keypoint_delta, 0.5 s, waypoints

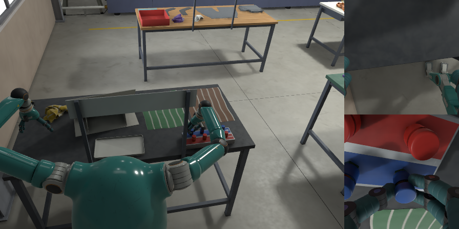R 158 1141 1283, -24 96 17, -87 -13 -48, 14, tips 0 -14 143, 12 16 146, -12 17 146. L -679 949 1053, 0 99 12, 100 0 1, 126, tips 0 75 145, 12 -74 147, -12 -74 147. Base. Camera 1214, 2 62 78, 100 -3 0

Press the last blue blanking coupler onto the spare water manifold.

R499499500489497493513501506t500525487i500479491m500479490 L500499500501500500501500500 B500500500
